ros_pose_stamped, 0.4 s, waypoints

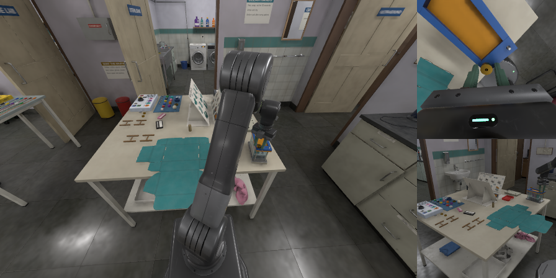R 467 -330 146, 0 0 -100, -74 -68 0, 33. Base. Head -4 40. Camera -84 -7 674, 76 -5 -64, -7 -100 0
pose: {position: {x: 0.4672, y: -0.3298, z: 0.1457}, orientation: {x: -0.915, y: 0.403, z: 0.000, w: 0.001}}
gripper: {position: 0.0330}
base: {forward: 0.0000, left: 0.0000, turn_left: 0.000}
head: {pan: -0.070, tilt: 0.700}

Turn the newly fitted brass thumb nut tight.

pose: {position: {x: 0.4675, y: -0.3296, z: 0.1453}, orientation: {x: -0.998, y: -0.070, z: -0.001, w: 0.002}}
base: {forward: 0.0000, left: -0.0006, turn_left: 0.000}
head: {pan: -0.068, tilt: 0.699}
